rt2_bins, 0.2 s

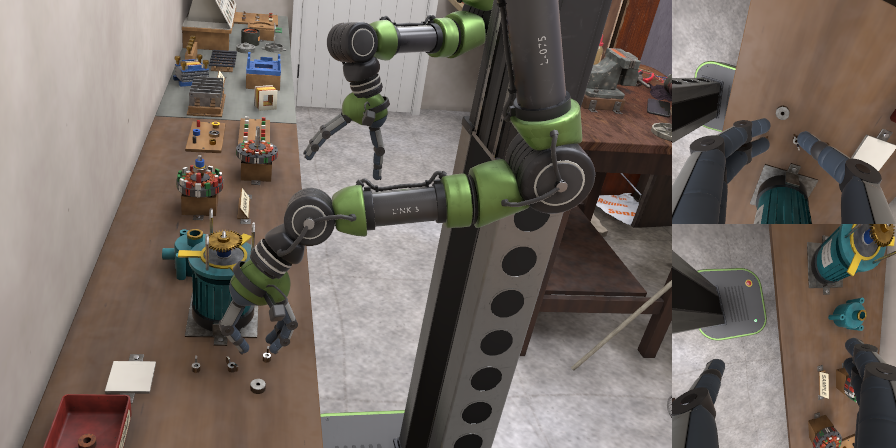R 151 -162 1040, 28 11 -95, 96 -4 28, 126, tips 0 -75 146, 12 74 147, -12 74 147. L 333 215 902, -1 0 -100, 98 20 -1, 29, tips 0 23 145, 12 -23 147, -12 -23 146. Base. Camera 388 1026 1607, -17 -85 -51, -99 14 9

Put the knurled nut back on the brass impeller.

0 128 128 128 128 128 128 0 128 128 128 128 128 128 128 128 128 128 128 103 128 127 124 194 128 128 128 128 128 128 128 128 128 128 128 128
